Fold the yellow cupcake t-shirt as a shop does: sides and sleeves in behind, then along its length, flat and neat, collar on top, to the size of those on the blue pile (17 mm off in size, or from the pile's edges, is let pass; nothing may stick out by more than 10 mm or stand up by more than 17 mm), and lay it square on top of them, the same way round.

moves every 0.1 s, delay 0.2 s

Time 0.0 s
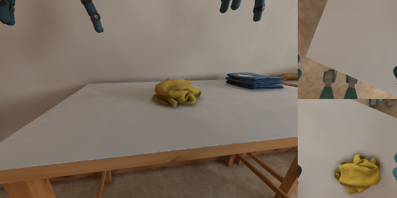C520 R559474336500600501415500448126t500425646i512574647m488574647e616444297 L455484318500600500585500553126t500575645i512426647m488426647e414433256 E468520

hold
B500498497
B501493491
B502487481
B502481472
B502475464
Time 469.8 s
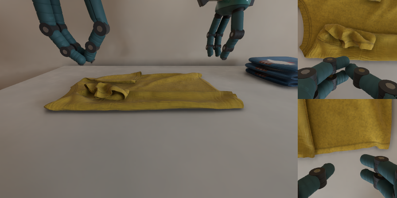C529 R548511338500600500500500600036t500473646i512526647m488526647e605455288 L472508304500599511600500500000t500506646i512495647m488495647e399439288 E500529

L500500500m500502499
Lt500499499i500501499
hold
Lt500498499
Lt500497499i500502499m500502499
hold
hold
hold
Li500502500
hold
Lt500498499
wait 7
L498506504
L496513508t500501500i500499500m500499500
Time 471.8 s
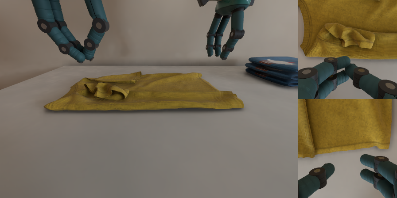C529 R548511338500600500500500600036t500473646i512526647m488526647e605455288 L472508304500599511600500500000t500505645i512496647m488496646e399439288 E500529

L495518511t500508500i500492500m500491500
L496521511499500500500t500515500i500485500m500485500
L497523510t500515500i500485500m500485500
L498524508
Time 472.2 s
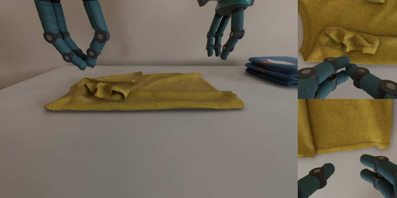C529 R548511338500600500500500600036t500473646i512526647m488526647e605455288 L471512307500599511600500500000t500507645i512494647m488494646e398442289 E500529

L499525506499500500500
L499524504498500500500
L500521503498500500500
L500517501
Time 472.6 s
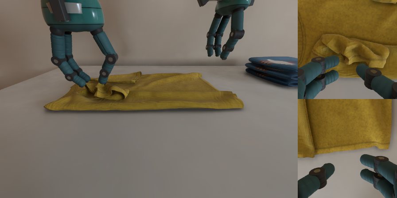C529 R548511338500600500500500600036t500473646i512526647m488526647e605455288 L470523311500600509600500500024t500521646i512480647m488480646e399448290 E500529

L500509500e501502501
L500503500e503499501
L500500501500500500500e500498500
hold
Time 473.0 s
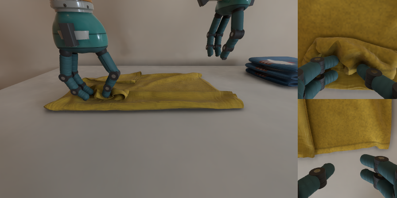C529 R548511338500600500500500600036t500473646i512526647m488526647e605455288 L469530311500600507600500500026t500522646i512479647m488479647e400452292 E500529

L500499500t500497500i500503500m500502500
Lt500497499i500503499
Lt500493497i500506498m500506498
Lt500489496i500509497m500508497
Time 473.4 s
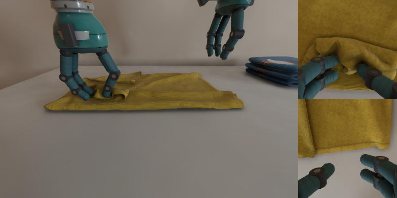C529 R548511338500600500500500600036t500473646i512526647m488526647e605455288 L470530311500600507600500500025t500521645i512480647m488479647e400451292 E500529

Lt500491497m500507498
Lm500505499
Lt500497500i500503500m500504500
L500501500t500497500i500503500
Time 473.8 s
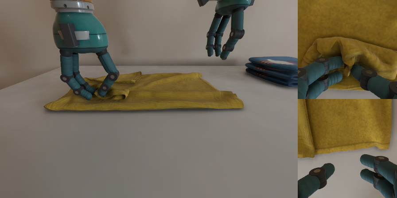C529 R548511338500600500500500600036t500473646i512526647m488526647e605455288 L470530311500600507600500500007t500512642i512488644m488487644e400451292 E500529

Lt500497500i500503500m500503500
Lt500497499i500503499m500503499
Lt500497499i500503499m500503499
hold
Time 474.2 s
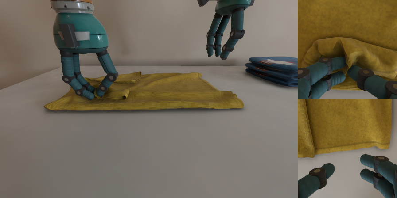C529 R548511338500600500500500600036t500473646i512526647m488526647e605455288 L470530311500600507600500500000t500508642i512491644m488491644e400452292 E500529

Li500503500
Lm500502500
Lt500497500
Li500503499m500503500
hold
Lt500496499i500504499m500504499
Li500505499
Lm500504499
Lt500495498
Li500505498m500505498
L500495500
L500489499i500506498
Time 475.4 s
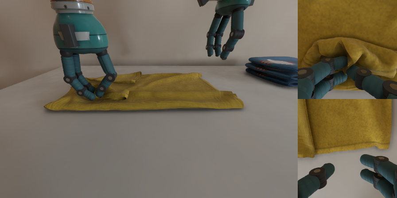C529 R548511338500600500500500600036t500473646i512526647m488526647e605455288 L470530311500600507600500500000t500506643i512493645m488493645e400452292 E500529

L500484497
L500481496
L500480496499499500500t500494498
L500479494
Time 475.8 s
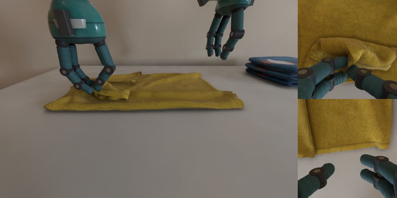C529 R548511338500600500500500600036t500473646i512526647m488526647e605455288 L470525310500600507600500500000t500506643i512493646m488493645e399450291 E500529

L500478492498500500500
L499477491m500505498
L499478489498500500500
L499480488497500500500m500506498
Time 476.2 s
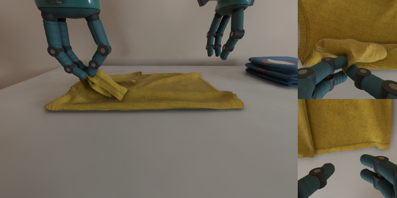C529 R548511338500600500500500600036t500473646i512526647m488526647e605455288 L470516307500600505600500500000t500506643i512493646m488493645e398445289 E500529

L499481488497500500500e498486494
L499483487498500500500e498487494
L499486488498500500500t500494497
L499488490
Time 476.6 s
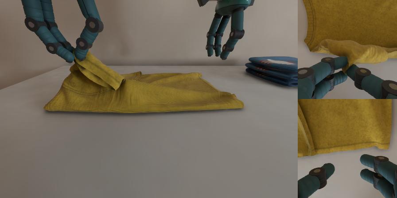C529 R548511338500600500500500600036t500473646i512526647m488526647e605455288 L469507302500600502600500500000t500506643i512493646m488493645e397440287 E500529

L499493493
L500497497499500500500
Li500507497
hold
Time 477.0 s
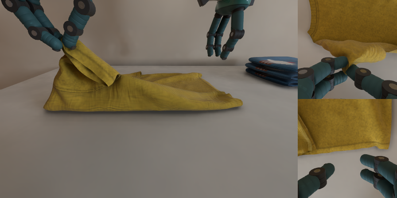C529 R548511338500600500500500600036t500473646i512526647m488526647e605455288 L469503298500600500600500500000t500506643i512493646m488493645e396437285 E500529

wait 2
L500501499
L501507493
L501513487
L501515484
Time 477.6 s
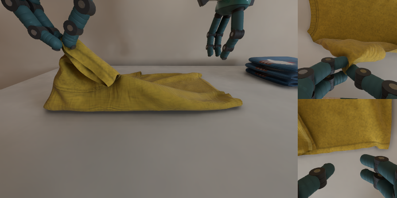C529 R548511338500600500500500600036t500473646i512526647m488526647e605455288 L469503298500600499600500500000t500506643i512493646m488493645e396437285 E500529

L501516485
L502515487
L502514489501501500500
L502512492
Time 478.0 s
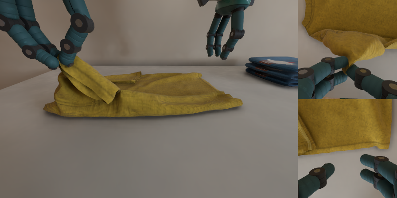C529 R548511338500600500500500600036t500473646i512526647m488526647e605455288 L469509292500600500600500500000t500506643i512493646m488493645e396440286 E500529

L502508495500500500500
L502503500497500500500
L502499506495500500500
L502495516493500500500
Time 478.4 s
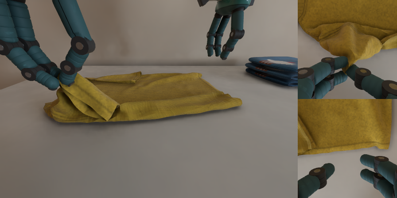C529 R548511338500600500500500600036t500473646i512526647m488526647e605455288 L470514288500600500600500500000t500506643i512493646m488493645e397442288 E500529

L502493524491500500500
L502493527491500500500e507502505
L501495527491500500500e509502507
L501499525491501498500e508504506
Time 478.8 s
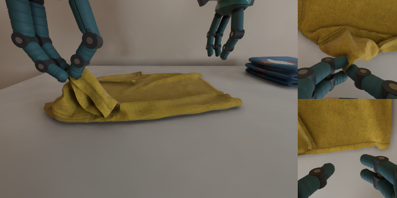C529 R548511338500600500500500600036t500473646i512526647m488526647e605455288 L471512294500599490600500500000t500506643i512493646m488493645e398443289 E500529

L501503521491501497500e506509506
L501505519492500497500
L501507518492500497500
L501508518492500496500
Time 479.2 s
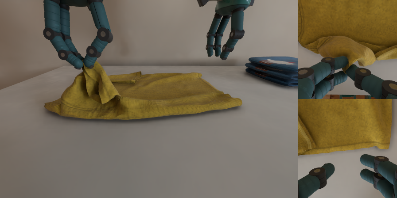C529 R548511338500600500500500600036t500473646i512526647m488526647e605455288 L472511305502597476600497499000t500506643i512493646m488493645e402445292 E500529

L501509518492501496500
L501509517492501497500
L501509516492500497500
L501510516493500497500
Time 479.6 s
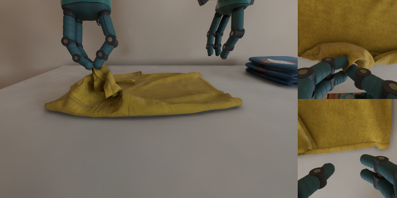C529 R548511338500600500500500600036t500473646i512526647m488526647e605455289 L472515313507593464600492499000t500506643i512493646m488493645e405451295 E500529

L501511515494501497500
L501512515494501498500
L501512514494501498500
L501512513495501498500
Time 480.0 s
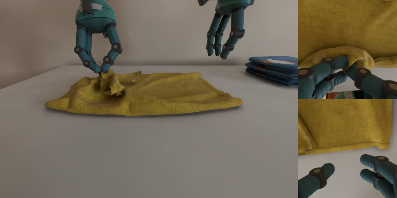C529 R548511338500600500500500600036t500473646i512526647m488526647e605455288 L473519319511588454599487500000t500506643i512493646m488493645e411457298 E500529

L500512512496501498500
L500512510496501498500
L501510509496500498500
L501506505
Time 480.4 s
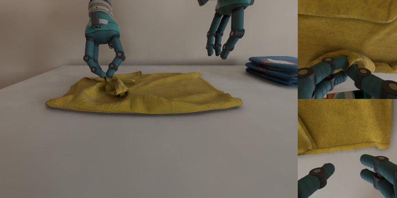C529 R548511338500600500500500600036t500473646i512526647m488526647e605455289 L473524325513583446599484499000t500506643i512493646m488493645e417463301 E500529

hold
hold
hold
R498504492t500503500i500497500m500497500 L496500502500500501500
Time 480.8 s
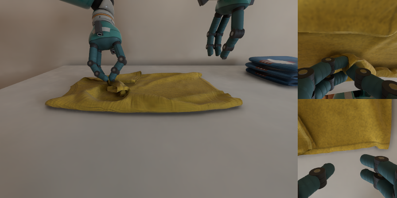C529 R548511338500600500500500600036t500473646i512526647m488526647e605455288 L473527327514581443598482500000t500506643i512493646m488493645e421466302 E500529

R496509483t500505500i500494500m500495500 L493500503500501502500
R495512476t500505500m500495500 L490500503499501502500
R495513473t500503499i500498499m500498499 L488500503499500503500
R494514471t500506498i500495498m500495498 L487500503500500503500
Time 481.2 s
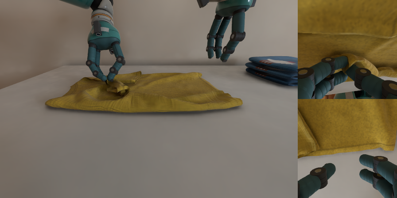C529 R547513334500600500500500600031t500476646i512524647m488524647e607456288 L471527328513581443599484500000t500506643i512493646m488493645e421466302 E500529

R494513472t500501500i500499500m500499500 L488500503500500503500
R495512476 L489500503500500503500
R496510480e503500497 L491500503500500502500
R498506488
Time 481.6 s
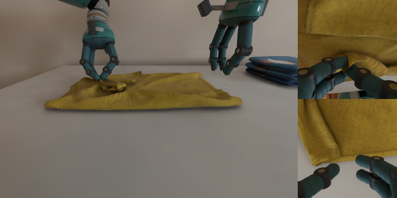C529 R545519322500600501500499600021t500481644i512519646m488519645e611458285 L466527329510581443599488499000t500506643i512493646m488493645e420465302 E500529

hold
R500501500
L500500500
hold
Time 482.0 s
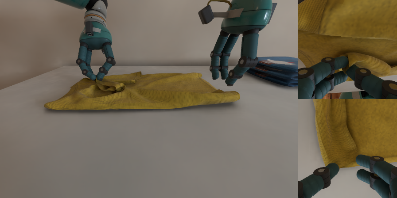C529 R544522316500600501500499600024t500479645i512520647m488521646e612458284 L464527330508581442599490499000t500506643i512493646m488493645e420465301 E500529

hold
hold
R499503501t500499500i500501500
R498506503
R498508504
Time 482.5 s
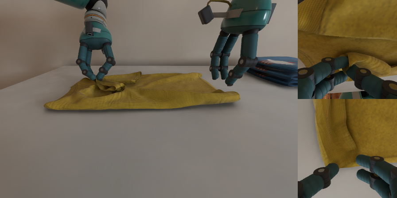C529 R544522317500600500500500600024t500479645i512520647m488521646e612458284 L464527330508581443599490499000t500506643i512493646m488493645e420465301 E500529

R497509504t500499500
R496510504499500500500
R496510504
R496510504
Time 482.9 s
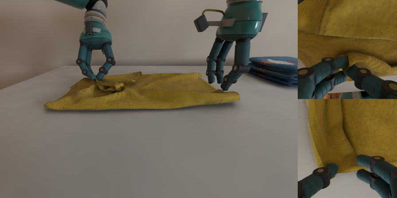C529 R543526318500600500500500600026t500478645i512521647m488521646e610460285 L464527330508581443599490499000t500506643i512493646m488493645e420465301 E500529

R497510504
R497509503
R498507503
hold
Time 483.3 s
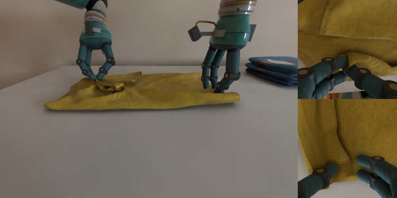C529 R541530320500600499500501600026t500478645i512521647m488521646e608463287 L464527330508581443599490499000t500506643i512493646m488493645e420465301 E500529

hold
R500500500
hold
Ri500499500
R500500499t500504499i500496499m500497499
Rt500508497i500493498m500494498
R500500499t500511496i500492497m500492497
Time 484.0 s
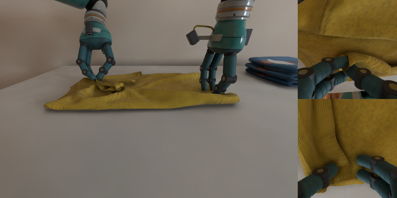C529 R541531321500600499500501600026t500478645i512521647m488521646e608464287 L464527330508581443599490499000t500506643i512493646m488493645e420465301 E500529

R500500499t500509497i500493498m500493498
R500500498
Rt500503500i500497500m500497500
R500500499t500503500i500497500m500497500
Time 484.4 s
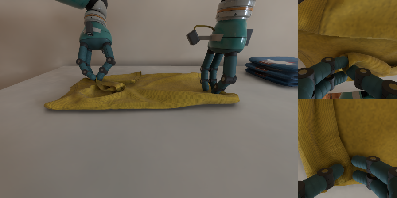C529 R541531320500600499500501600009t500487642i512513644m488514644e608464287 L464527330508581443599490499000t500506643i512493646m488493645e420465301 E500529

R500500499m500497500
R500501498t500503500i500497500m500497500
Rt500503500i500497500m500497500
R500500499i500497500m500497500
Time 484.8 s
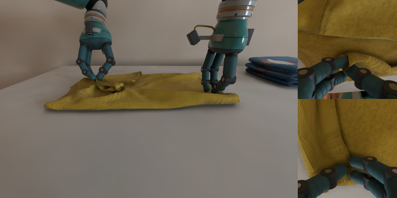C529 R541531320500600500500500600002t500491642i512510644m488510644e608464287 L464527330508581443599490499000t500506643i512493646m488493645e420465301 E500529

Rt500503500i500497500m500497500
Ri500497499m500497499
Rt500503499i500497499m500496499
Rt500504499i500497499
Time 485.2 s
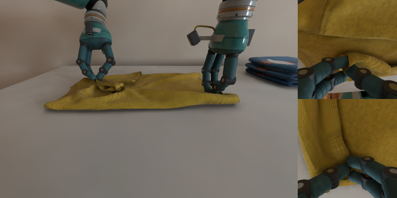C529 R541531319500600499500501600000t500494642i512507644m488508644e608464287 L464527330508581443599490499000t500506643i512493646m488493645e420465301 E500529

Rm500495499
hold
Ri500498500
Rt500505498i500497500m500494498
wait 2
R500499500499500500500 L501500500
R501498500497500500500i500497499m500493498 L502500501
R501497500496500500500 L504500502
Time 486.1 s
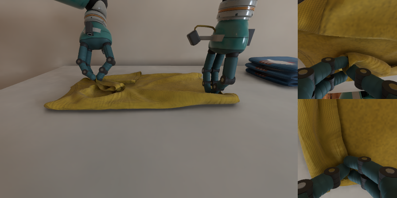C529 R541531319500600499500501600000t500494643i512503644m488507645e608464287 L464527330508581443599490499000t500506643i512493646m488493645e420465301 E500529

R502496500495500500500t500506498 L504500502
R503496500495500500500 L504499502
R503497499495500500500 L504499502
R504498499494500500500i500497499m500493497 L505500502
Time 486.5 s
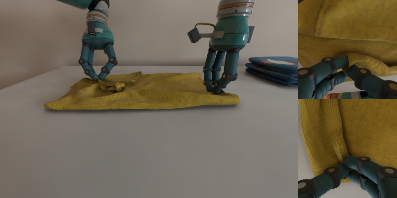C529 R541530319500600493500507600000t500494643i512503644m488507646e607464287 L465527330508581442599490499000t500506643i512493646m488493645e422466302 E500529

R504499500494500500500t500507497m500492497 L505501502
R505500500494500500500 L505501502
R506501500494500500500 L505500502
R506501500495500500500 L504500502
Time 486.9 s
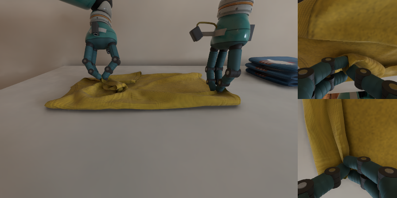C529 R543529318500599484500516599000t500495644i512503645m488507646e607464288 L467527331508581442599490499000t500506643i512493646m488493645e424466302 E500529

R506501499495500500500i500496499 L504501502
R506501499496500500500 L503501502
R505501500497500500500 L503501502
R503501500498500499500i500497498
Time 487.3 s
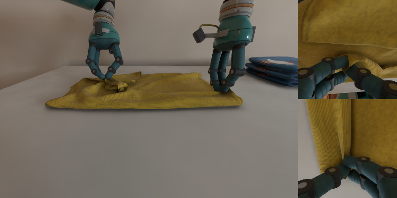C529 R546530318500597476500524597000t500495644i512502645m488507646e607465288 L469527332508581442599490499000t500506643i512493646m488493645e427466303 E500529

hold
hold
hold
R500500499 L500500498
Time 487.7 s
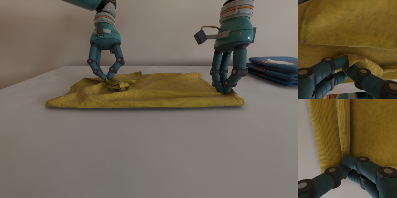C529 R547530318501597474500526597000t500495644i512502644m488507646e606465288 L470528333508581442599490499000t500506643i512493646m488493645e428467303 E500529

L499500496
R499500499 L499500494
R499500498 L499500493
L499501493
R500500498 L498501493
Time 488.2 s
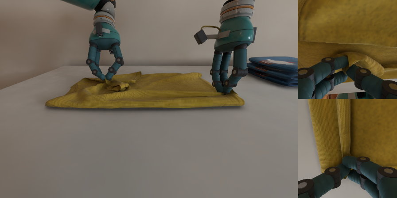C529 R547530317501597474500526597000t500495644i512502644m488507646e607465288 L470527331508582443599490499000t500506643i512493646m488493645e425466302 E500529

R500501498 L498501493
R500501498 L499501493
R500500498 L499501494
L499500496
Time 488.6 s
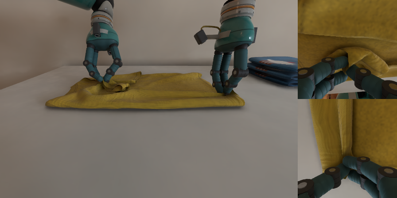C529 R546530317500597474500526597000t500495644i512502644m488507646e607465288 L469528328508582443599490499000t500506643i512493646m488493645e422466302 E500529

L500500498
L500500499
hold
hold
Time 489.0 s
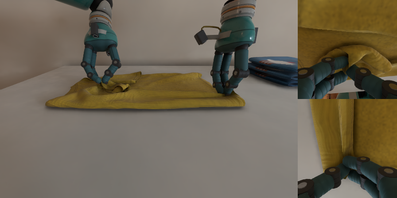C529 R546530316501597474500526597000t500495644i512502644m488507646e607465288 L469528326508581443599490499000t500506643i512493646m488493645e420466301 E500529

R499500500
hold
R500500500 L500499500501497501500e497495499
L500498500502494502500e494492498
L499498500503492503500
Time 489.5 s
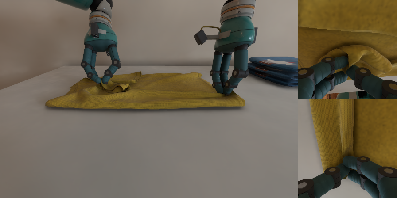C529 R546530316501597474500526597000t500495644i512502644m488507646e607465288 L469528326508581443599490500000t500506643i512493646m488493645e420466301 E500529

L500499499504491503500
L500498500505491503500
L499497500505490503500
L499497500504489503500
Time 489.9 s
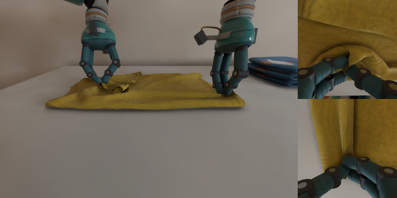C529 R546530316501597474500526597000t500495644i512502644m488507646e607465288 L469528326512585448599494512000t500506643i512493646m488493645e416463300 E500529

L500498499504489503500
L500498499505488504500
L500497500505488504500
L500497500505487504500
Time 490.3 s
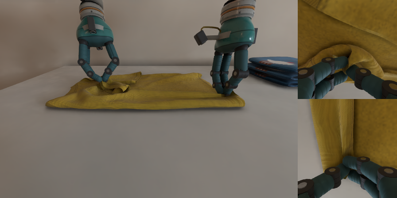C529 R546530316500597474500526597000t500495644i512502644m488507646e607465288 L469526326515589458595498530000t500506643i512493646m488493645e409459298 E500529

L500498500506486504500
L500498500506486504500
L500497500506486505500
L499498500506486505500
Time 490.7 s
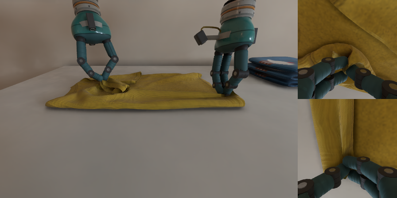C529 R546530316500597474500526597000t500495644i512502644m488507646e607465288 L469526326517593468589500546000t500506643i512494646m488493645e406457296 E500529

L500498499506485505500
L500498500506485505500
L500499500506484505500
L500499500504483505500
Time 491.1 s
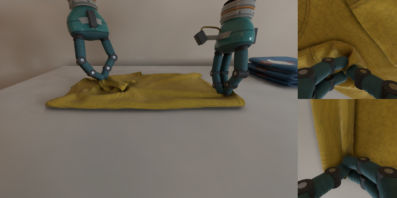C529 R546530316501597474500526597000t500495644i512502644m488507646e607465288 L468525326516597480576501565000t500506643i512494646m488493645e402453293 E500529

L500499500502483504500e500490498
L500499500501483504500
L500498501502482504500
L500499501502482504500
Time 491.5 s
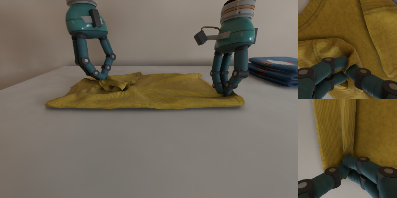C529 R546530316500597474500526597000t500495644i512502644m488507646e607465288 L468524327513598489558502582000t500506643i512494646m488493645e401449292 E500529

L501499501502482504500
L501499501501482505500
L501499501501482505500
L500499501502482504500
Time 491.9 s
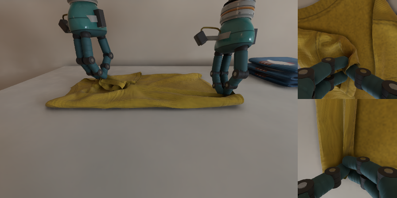C529 R546530316501597474500526597000t500495644i512502644m488507646e607465288 L469524327509599494533502594000t500506643i512494646m488493645e402446292 E500529

Rt500507497 L500500501502482504500
L500500501501482504500
L500500501501483504500
L500500501501483504500e508494503
